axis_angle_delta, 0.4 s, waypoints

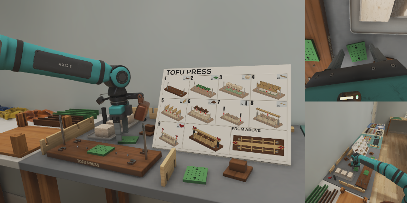R 681 -139 881, 0 0 -100, 87 50 0, 76. Base. Camera 126 -773 1185, 75 63 -22, 63 -77 -7

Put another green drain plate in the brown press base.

position: 0.0 0.0 -1.7
base: 0.0 0.0 0.0
